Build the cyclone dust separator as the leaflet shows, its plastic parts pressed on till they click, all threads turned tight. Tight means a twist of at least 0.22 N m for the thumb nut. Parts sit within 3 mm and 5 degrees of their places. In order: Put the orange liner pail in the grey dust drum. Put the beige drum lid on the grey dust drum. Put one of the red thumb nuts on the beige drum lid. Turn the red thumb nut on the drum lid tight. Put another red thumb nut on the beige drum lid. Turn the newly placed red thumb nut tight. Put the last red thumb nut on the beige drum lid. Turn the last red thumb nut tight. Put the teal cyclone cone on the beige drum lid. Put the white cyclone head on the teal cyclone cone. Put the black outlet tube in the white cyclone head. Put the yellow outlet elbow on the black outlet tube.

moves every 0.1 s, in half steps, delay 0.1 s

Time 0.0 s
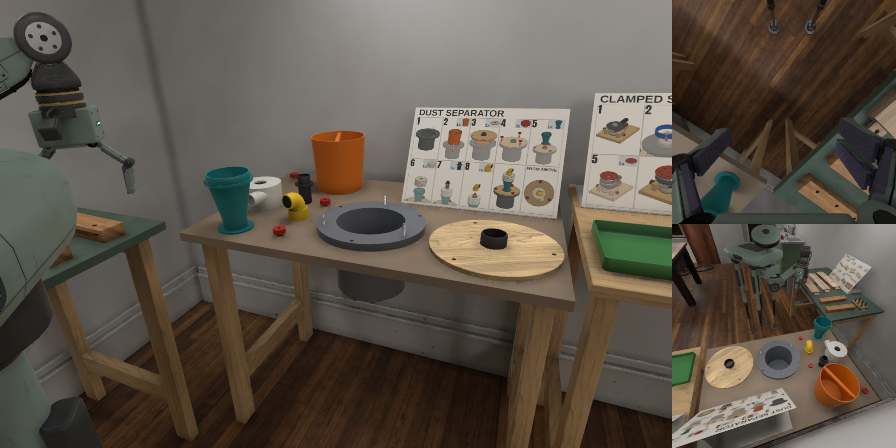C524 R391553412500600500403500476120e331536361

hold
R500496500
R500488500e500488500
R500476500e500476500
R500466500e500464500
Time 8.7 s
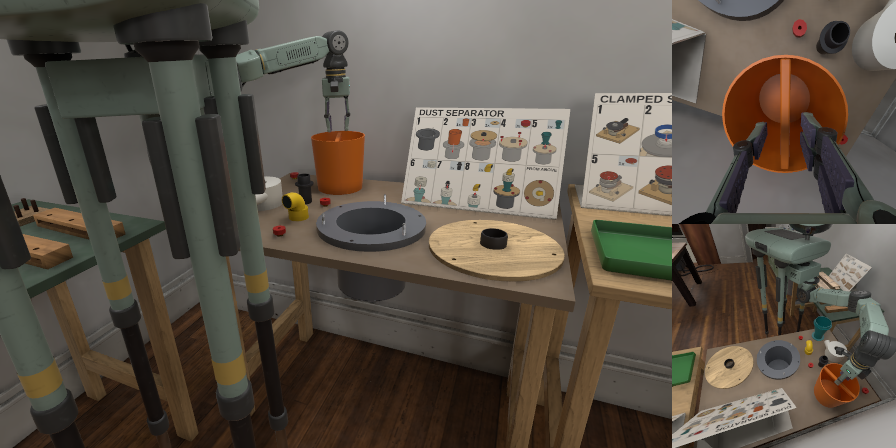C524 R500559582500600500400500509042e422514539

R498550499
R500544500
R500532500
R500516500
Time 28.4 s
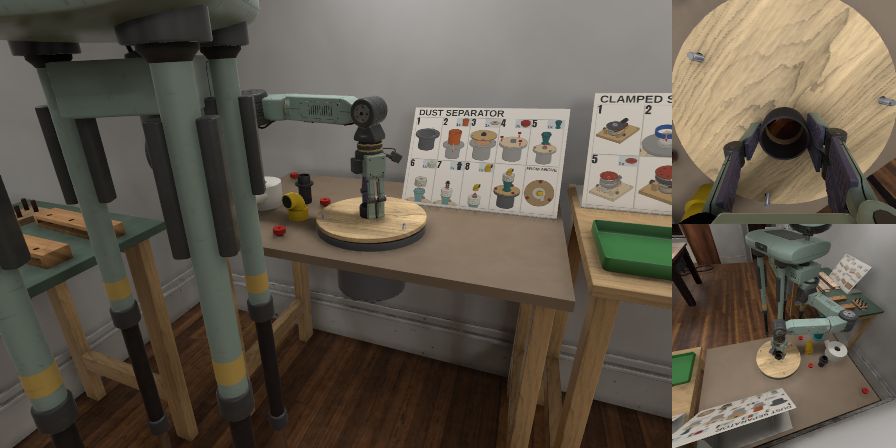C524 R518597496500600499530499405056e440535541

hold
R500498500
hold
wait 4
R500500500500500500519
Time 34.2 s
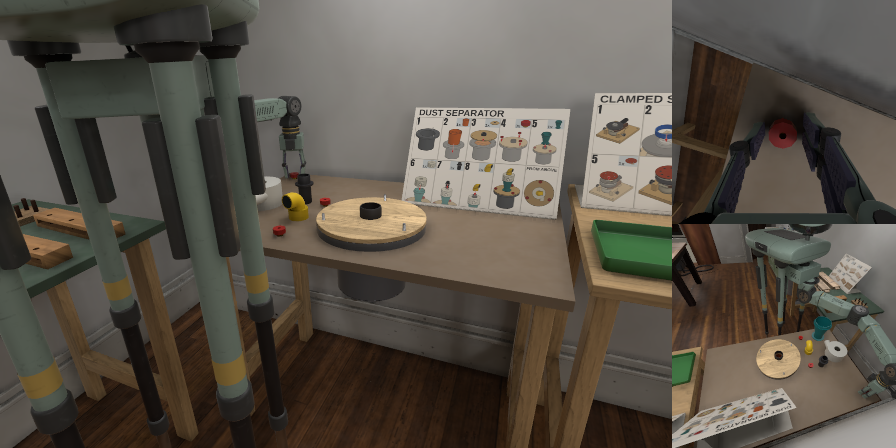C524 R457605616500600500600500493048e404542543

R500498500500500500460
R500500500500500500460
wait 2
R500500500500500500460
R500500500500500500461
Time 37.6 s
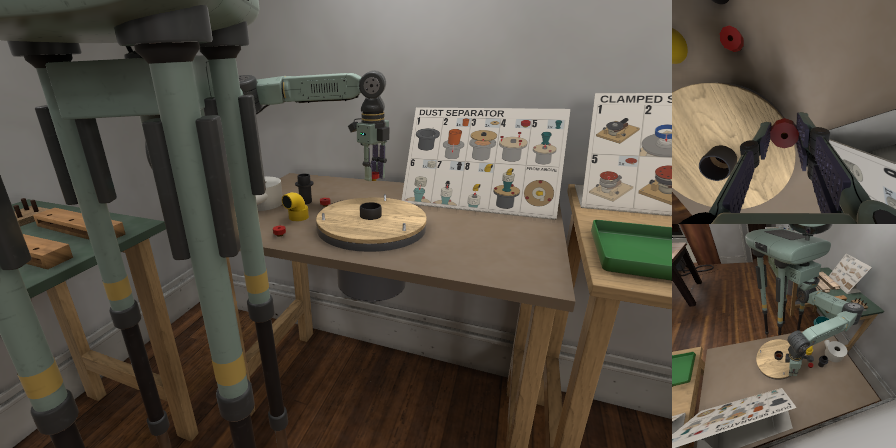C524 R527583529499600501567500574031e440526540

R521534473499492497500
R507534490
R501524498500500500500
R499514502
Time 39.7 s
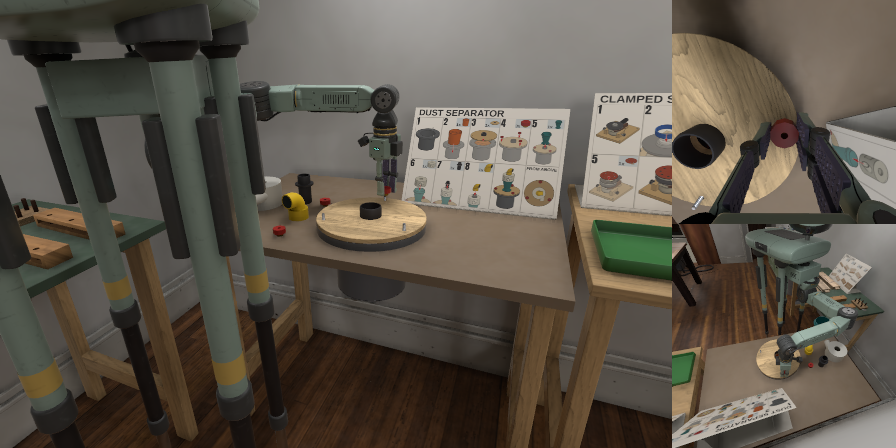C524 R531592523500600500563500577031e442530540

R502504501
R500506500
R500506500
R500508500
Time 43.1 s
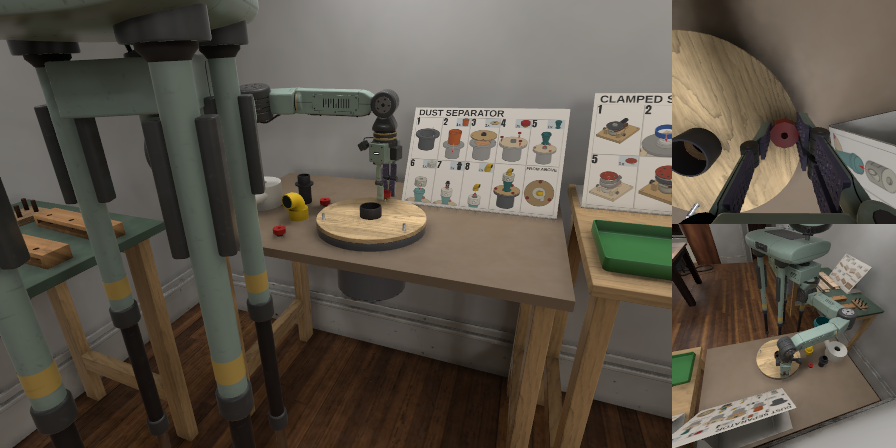C524 R531595524500600501563500577031e442531540

R501508496
R501506496
R499506496
R497506495
hold
R497508497
R494506498
hold
R496508501
hold
R495508503
R496508505
hold
R498508506
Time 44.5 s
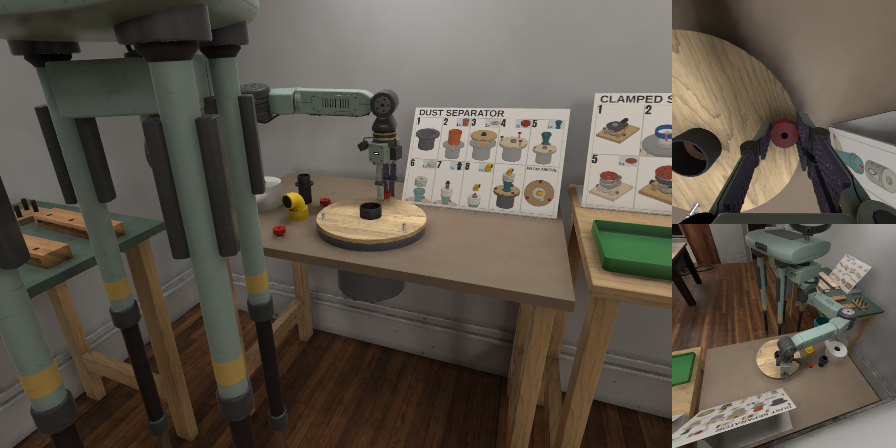C524 R531595524500600500564500577031e442531540

R499508508
R502508507
R502508507500498500500
R504508508
R506508508
R506506506
R505506504500500500500
R502508501
R499506497
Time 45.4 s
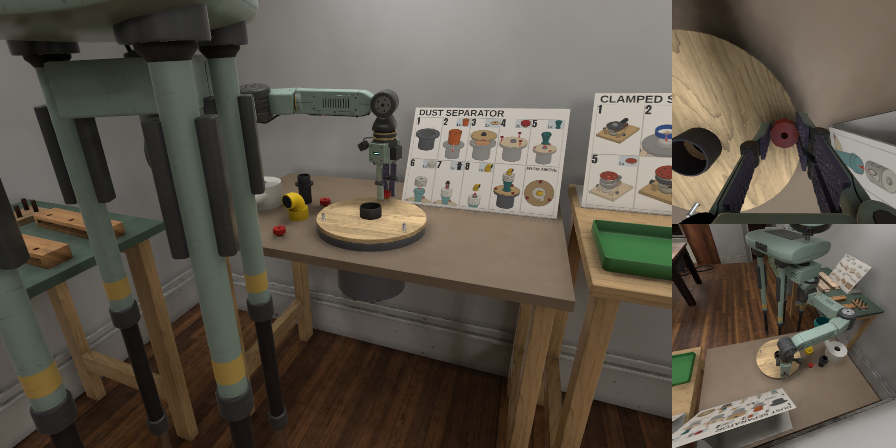C524 R531595524500600500563500577031e442532540

R497506497
R495506496
R495508496500502500500
hold
R499506497
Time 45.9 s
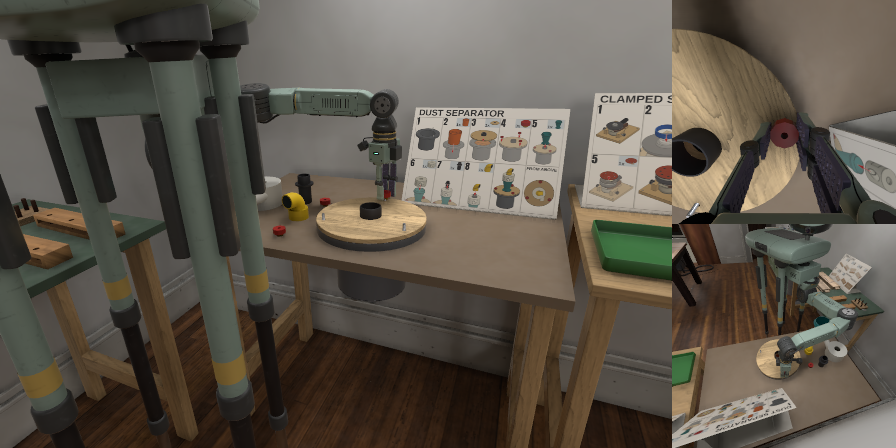C524 R531595524501600500564499577031e442531541

hold
R497508497
R495508494
R494508492
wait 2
R497508497
R499506497
R500506500
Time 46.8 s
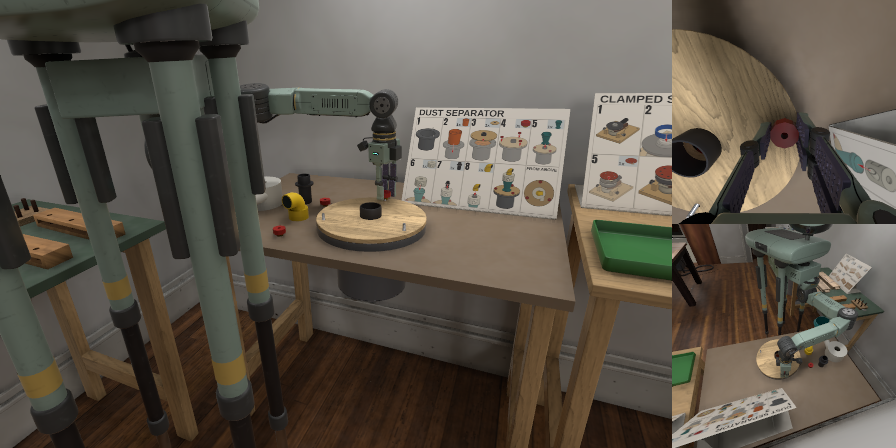C524 R531595524501600500564499577031e442531541

hold
R502502501
R501500503
R501502503499498502500
R503504505
R504506508
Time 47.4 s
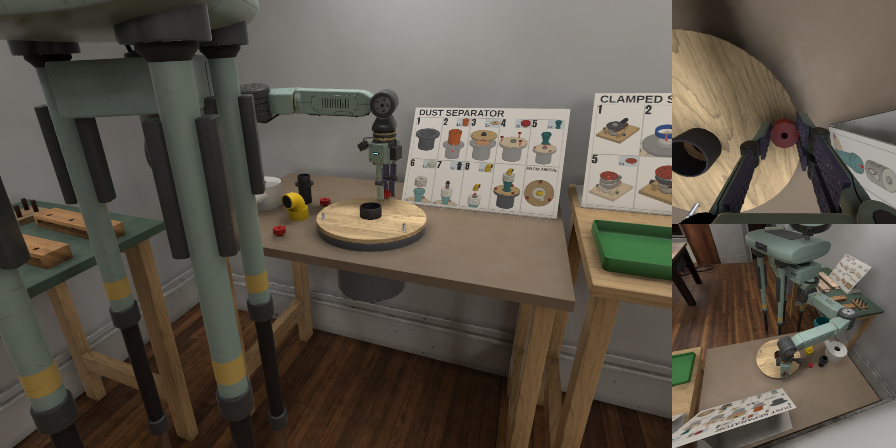C524 R531595524500600500563500577031e442531540

R505506510
hold
R505508506
R501508503501498498500
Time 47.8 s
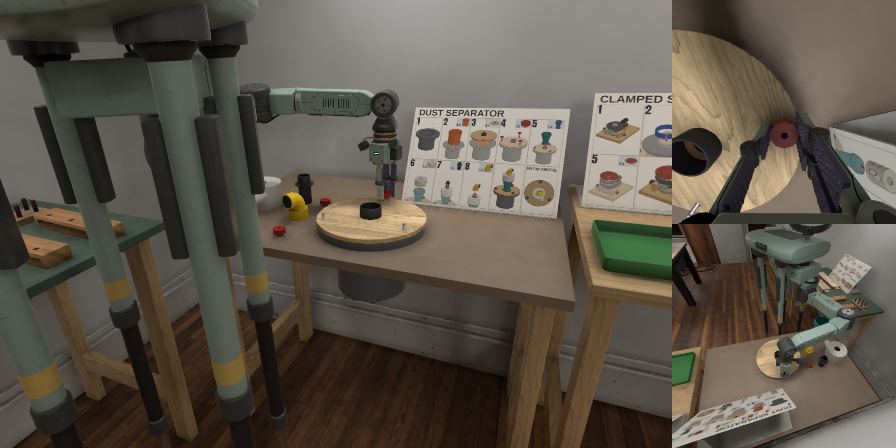C524 R531595524500600500564500577031e442531540

R499506502
R499506502501500498500
hold
R501504503
R503502503
R503500503
hold
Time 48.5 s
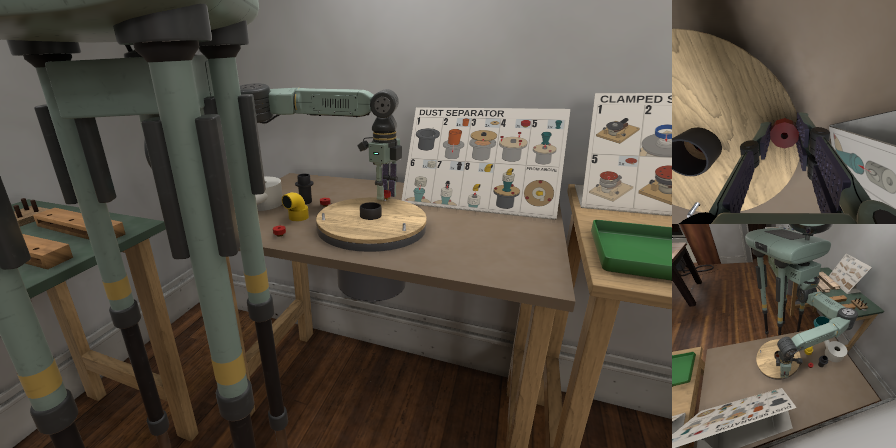C524 R531595524500600500563500577031e442531540

R501504503
hold
R503506503
R502506501
R499508502
hold
R498506499
R497506501
R494508500
hold
R491506501
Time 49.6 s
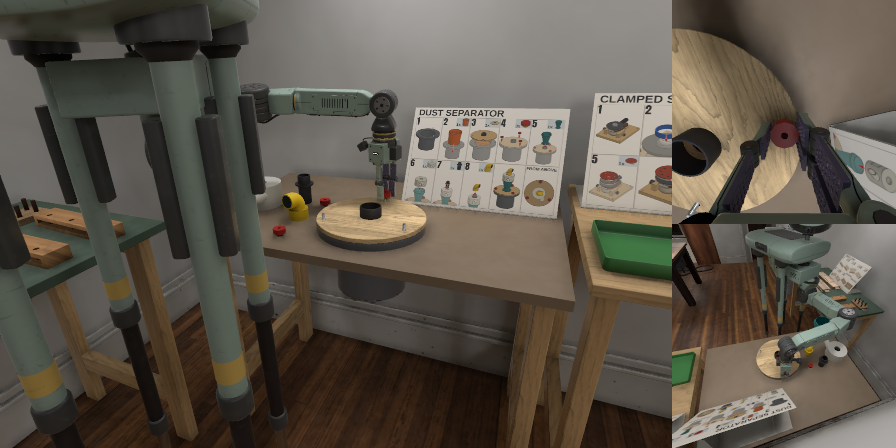C524 R531596524501600500563499577031e441531541

R487508502
hold
R489508503
R492508504
R497508503
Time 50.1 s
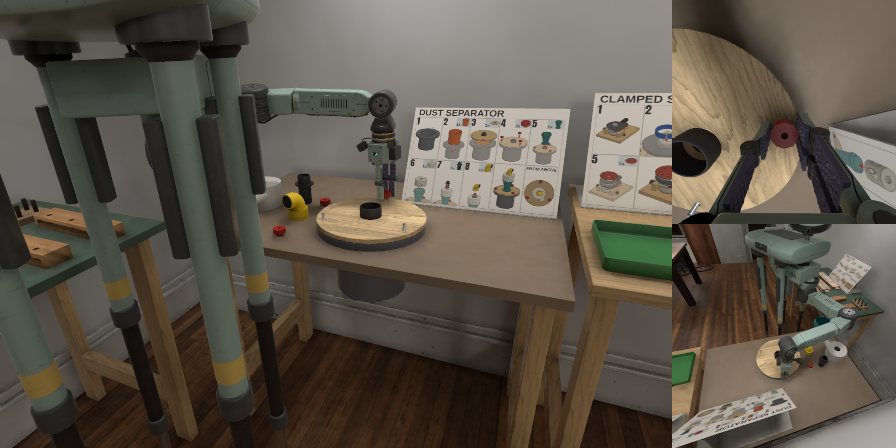C524 R531596524502600500564499577031e441532541

R501508504
R505508504
R505508504
R506508502
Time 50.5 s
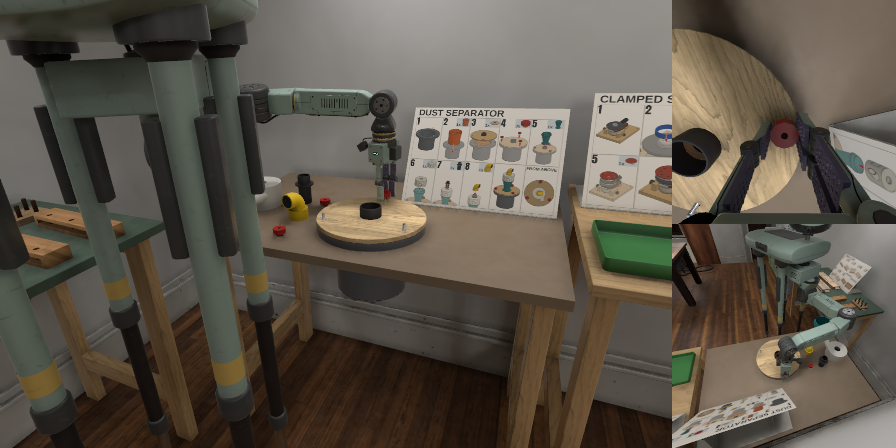C524 R531596524501600500564499577031e442531541

R504508501
R502508501
R500506500
R502506501
R503506503
R503508505
hold
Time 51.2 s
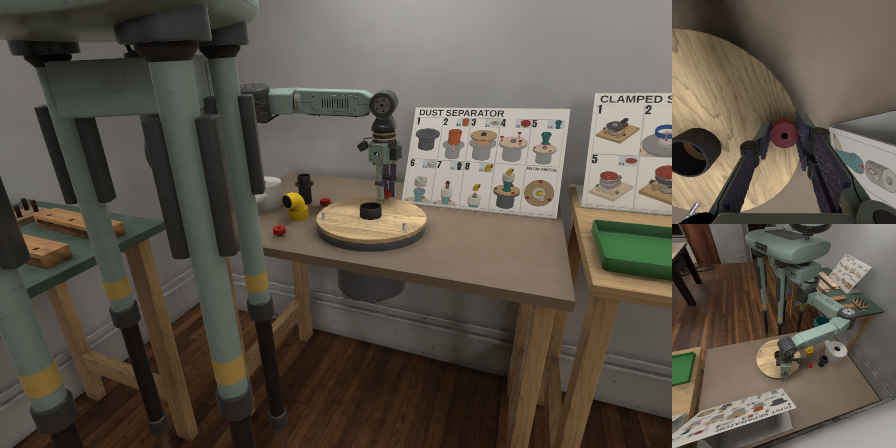C524 R531596524501600500564500577031e442531541

R502506507
R503506511
R502508513
R504508514
R503506511
R499506508
R499508504
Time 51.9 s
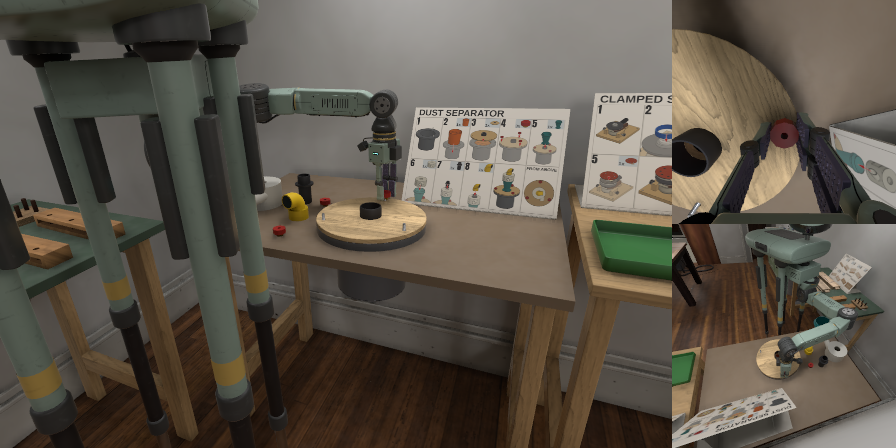C524 R531596524501600499564500577031e441531541

R496508499502500501500
R495506496
R495508494
hold
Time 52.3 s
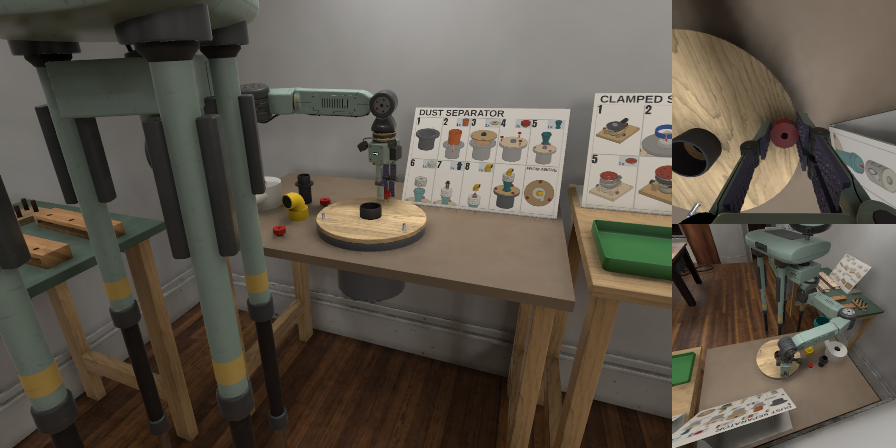C524 R531596524501600500564499577031e441531541

R499506496
R501508498
R503508499
R502508501
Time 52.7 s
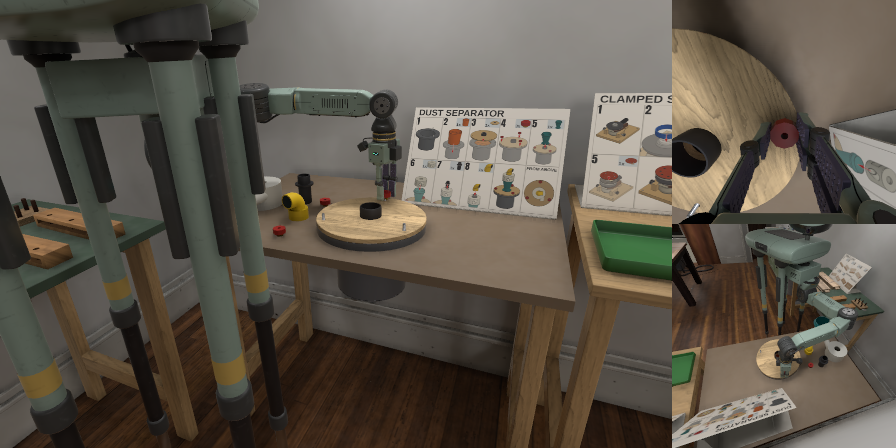C524 R531596524501600500564499577031e442531540

R501506503
hold
R501508503
hold
R503506503
R505508504
R506508506
R506506506
R509506505
R507506504
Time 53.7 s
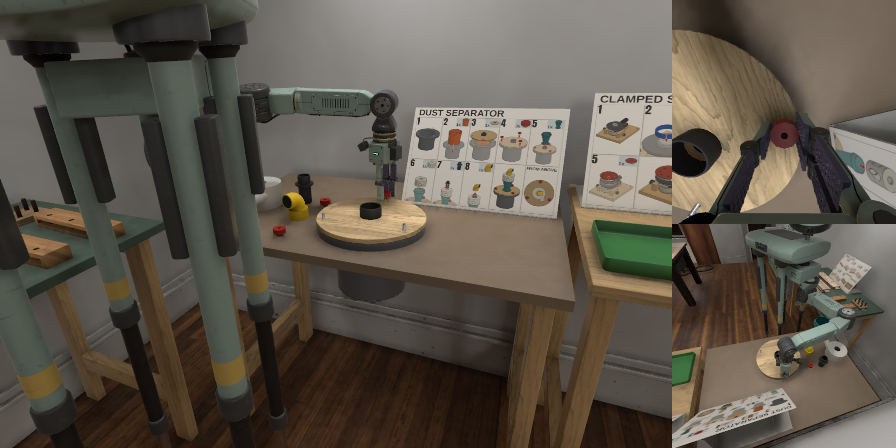C524 R531596524500600500564500577031e442531540

R504506501
R500506500
R496506499
R494506498
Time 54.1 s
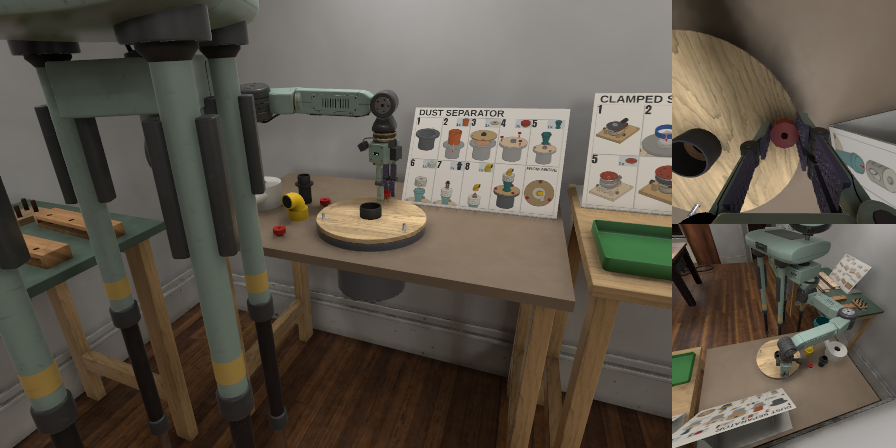C524 R531596524501600500564500577031e442531540

R495508496
R495508496500502500500
R496506499
R498508499
hold
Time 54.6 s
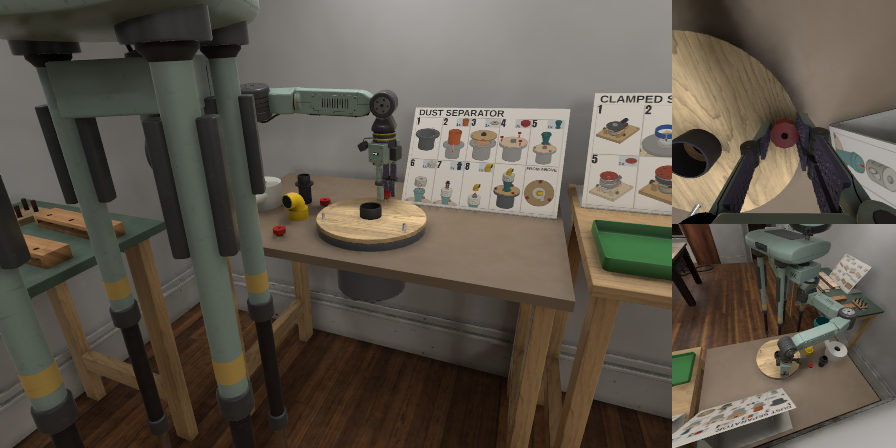C524 R531596524501600500565499576031e442531541

R499508497
hold
R501508498
R503508497
R506506495
R506508494
R508508494
R511506491
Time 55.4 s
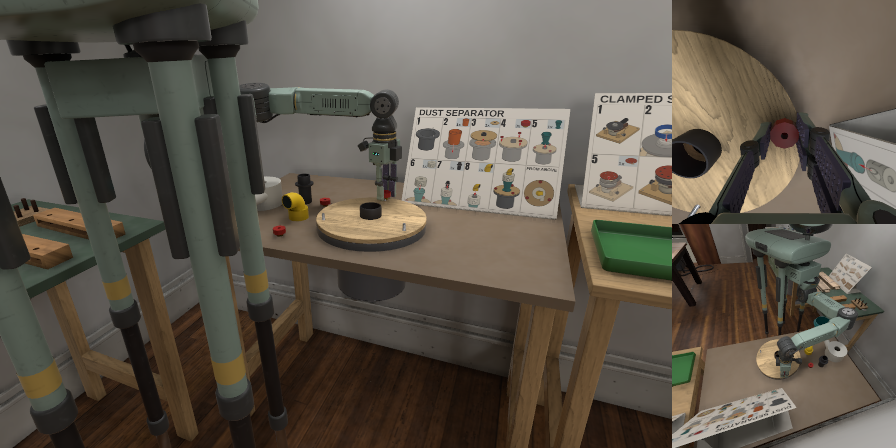C524 R531596524500600501564499577031e442531540

hold
R509506492
R504506495
R501506496
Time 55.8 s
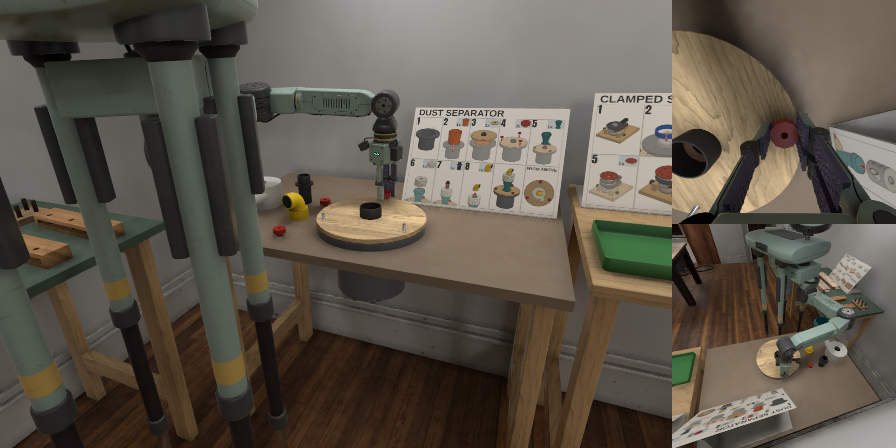C524 R531596523500600501564499577031e443531540

R498506499
R496506501
R496506501
R495508503
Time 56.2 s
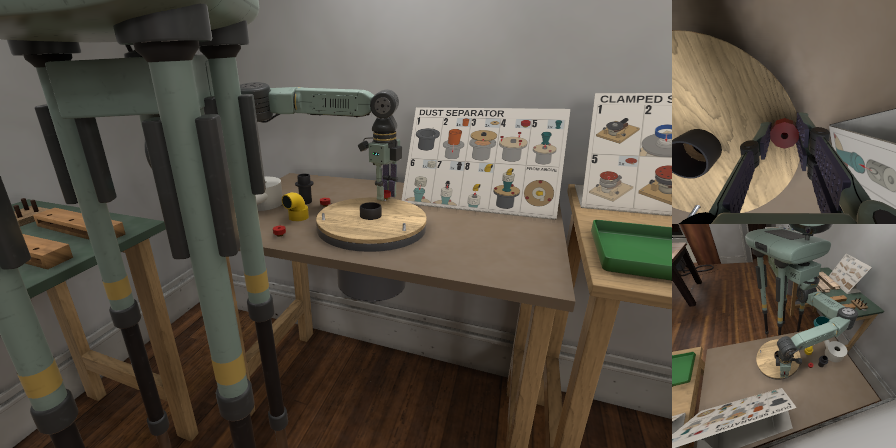C524 R531596523501600500565499576031e442531540

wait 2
R497508501
R496508501
hold
R494508498
R495508496
R495508494
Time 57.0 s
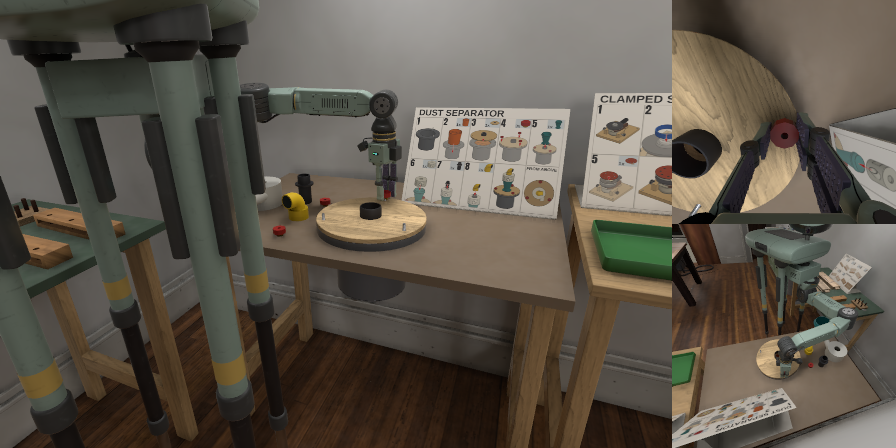C524 R531596523501600500564499576031e441531541

R494508494
hold
hold
R500500500500500500500
hold
hold
hold
R500500500
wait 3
R497504497499534502504
R495506494499570502500
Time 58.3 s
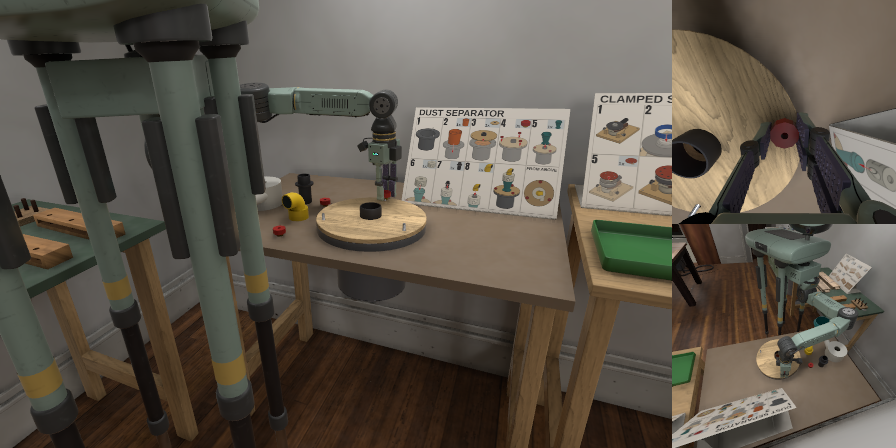C524 R531596523501600500567499574031e441531541

R494508494500596500500
R494508492499614502500
R494508492501620503500
R494508492499618502500
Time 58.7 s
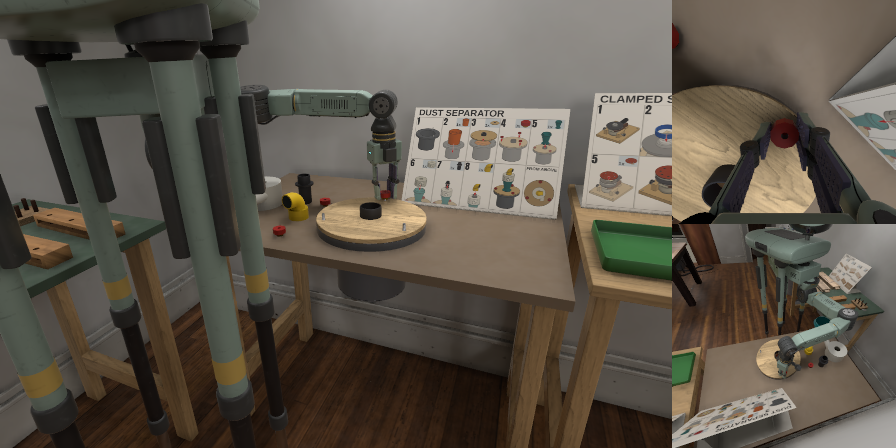C524 R531596524501600501599498510031e441533541

R494508492499622502500
R494508492499622504500
R494508492499620504500e499518502
R492508491499622504500e499518502
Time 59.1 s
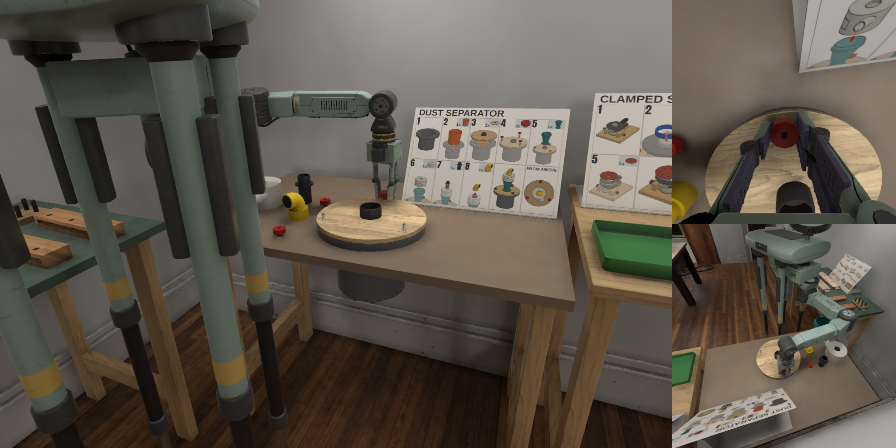C524 R531596524502600501570499428031e441535541

R492508491499622504500e502514501
R492508491501622504500e502514501
R492508491501620504500
R492506491501622504500
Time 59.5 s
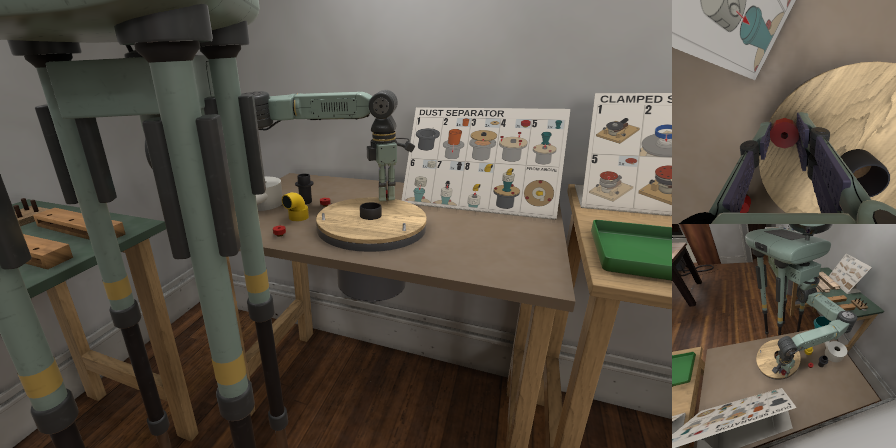C524 R531596524502600501487501401031e441537541

R492506491499620504500
R492506491499622504500
R492506491501622504500
R492506493501620503500
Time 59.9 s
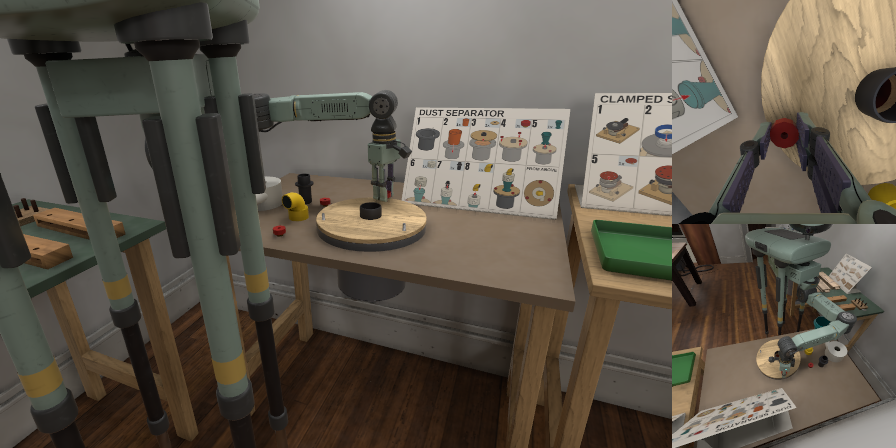C524 R531596524502600500415502448031e442538541

R492506493499622502500
R492506493499620504500
R492506493501620504500
R492506493501622503500e497514501
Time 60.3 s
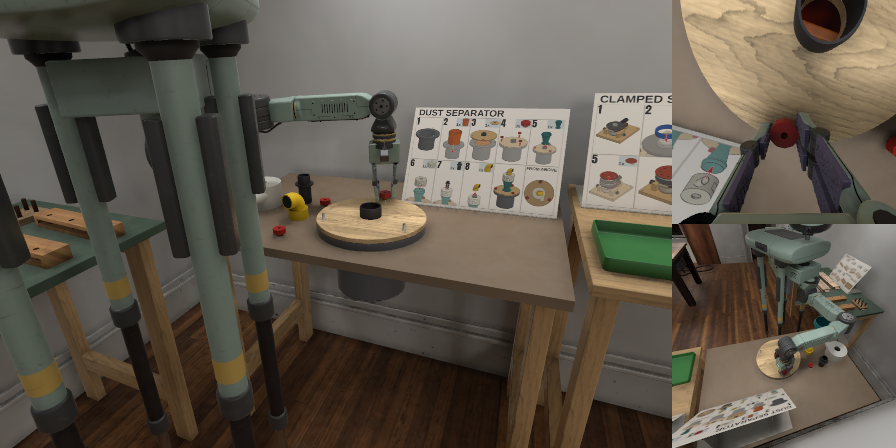C524 R531596523502600501406502534031e441538541

R492506493499622504500
R492506493501618504500
R492506493501602504500
R493506496499584504512
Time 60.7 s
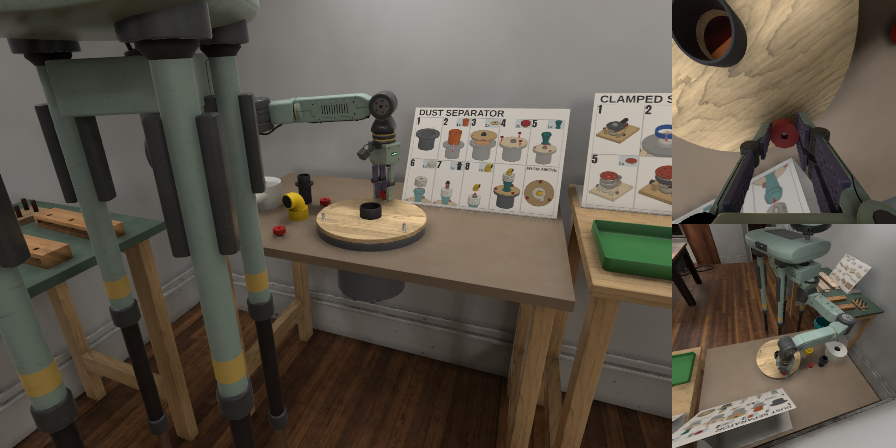C524 R531596523502600501466500594031e441540541

R493506496499550504500
R494506494499518504500
hold
hold
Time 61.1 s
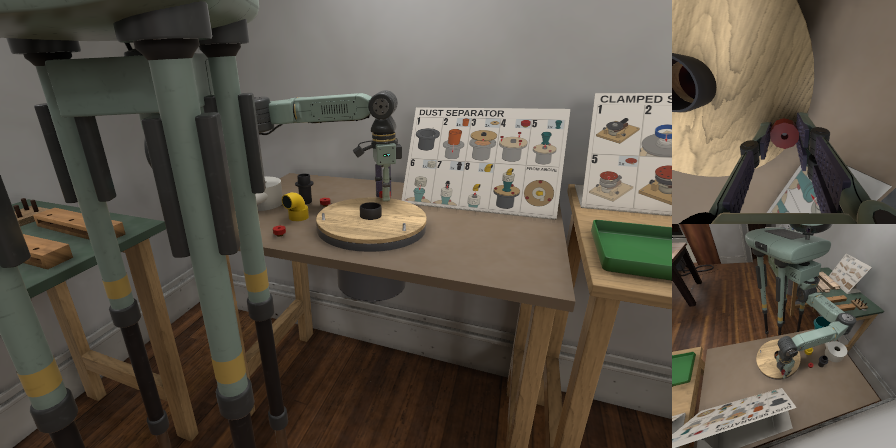C524 R531596523502600500496500600032e441540541

hold
hold
R499500502500500500500
R499500502500496500500
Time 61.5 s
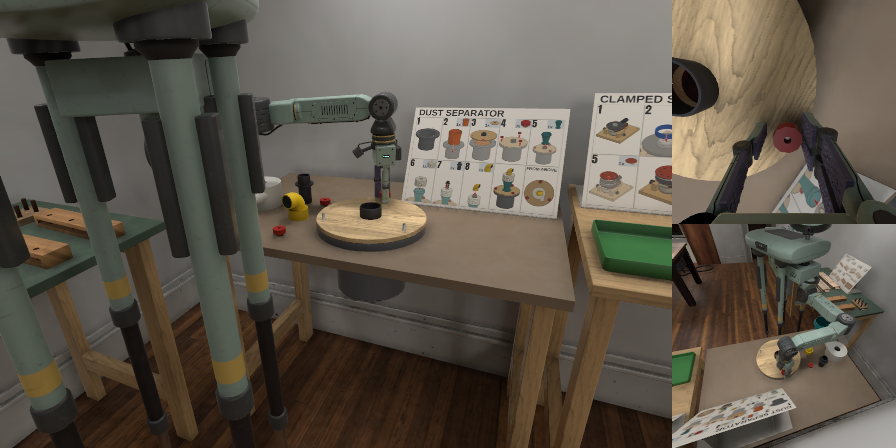C524 R530597523501600500496500600043e441540541

R500500500500470500500
R500500500500440500500
R500500500500412500500
R500500500500392500500e500504500
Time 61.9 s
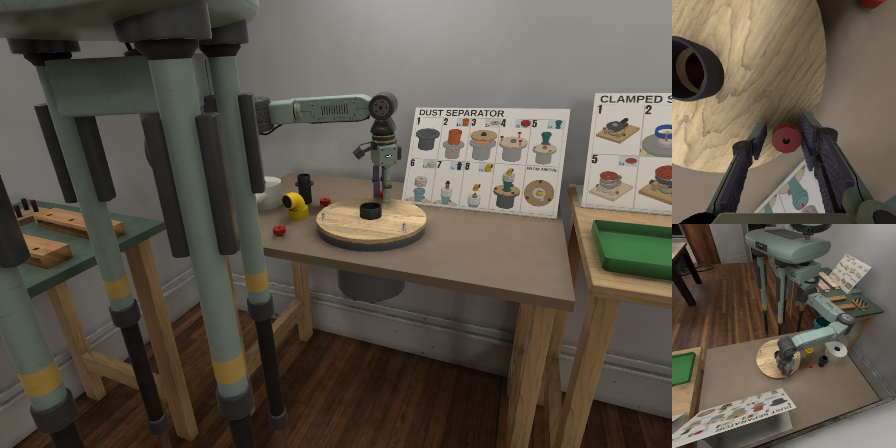C524 R530597523501600500466500594043e441539541

R500500500498384499500
R500500500498382499500
R500500500500382500500
R500500500500382500500
